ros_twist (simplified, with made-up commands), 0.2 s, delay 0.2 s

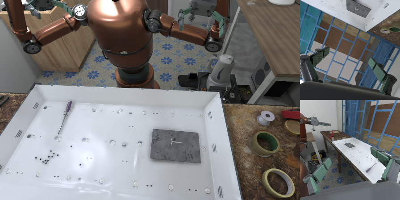R 450 -113 348, 46 85 -24, 87 -38 32, 138. L 476 520 353, 97 11 -20, -14 98 -16, 138. Camera 1048 498 682, -57 -20 -80, -26 96 -5

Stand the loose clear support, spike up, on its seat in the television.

right_twist: {linear: {x: 0.000, y: 0.000, z: 0.000}, angular: {x: 0.00, y: 0.00, z: 0.00}}
right_gripper: {position: 0.138}
left_twist: {linear: {x: 0.051, y: 0.005, z: -0.010}, angular: {x: 0.00, y: 0.00, z: -0.04}}
left_gripper: {position: 0.098}
